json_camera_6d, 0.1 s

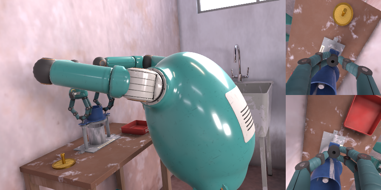R -204 67 1377, 9 98 15, 97 -5 -22, 19, tips 0 -19 145, 12 21 147, -12 14 145. L -293 102 1228, 10 98 17, -98 7 20, 19, tips 0 19 144, 12 -15 145, -12 -20 146. Base. Camera 454, -10 -98 -17
{"right": {"position": [-0.204, 0.067, 1.377], "rotation": [0.205, -0.170, 0.964, 0.975, -0.053, -0.217], "gripper": 0.019, "thumb": [0.000, -0.019, 0.145], "index": [0.012, 0.021, 0.147], "middle": [-0.012, 0.014, 0.145]}, "left": {"position": [-0.293, 0.102, 1.228], "rotation": [-0.186, 0.185, -0.965, -0.977, 0.070, 0.201], "gripper": 0.019, "thumb": [0.000, 0.019, 0.144], "index": [0.012, -0.015, 0.145], "middle": [-0.012, -0.020, 0.146]}, "base": [0.000, 0.000, 0.000]}

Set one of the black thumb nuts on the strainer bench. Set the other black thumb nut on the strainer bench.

{"right": {"position": [-0.206, 0.054, 1.389], "rotation": [0.313, -0.175, 0.934, 0.946, -0.031, -0.323], "gripper": 0.004, "thumb": [0.000, -0.006, 0.140], "index": [0.012, 0.006, 0.141], "middle": [-0.012, 0.010, 0.144]}, "left": {"position": [-0.300, 0.093, 1.221], "rotation": [-0.287, 0.189, -0.939, -0.952, 0.049, 0.301], "gripper": 0.004, "thumb": [0.000, 0.000, 0.137], "index": [0.012, -0.006, 0.142], "middle": [-0.012, -0.001, 0.139]}, "base": [0.000, 0.000, 0.000]}
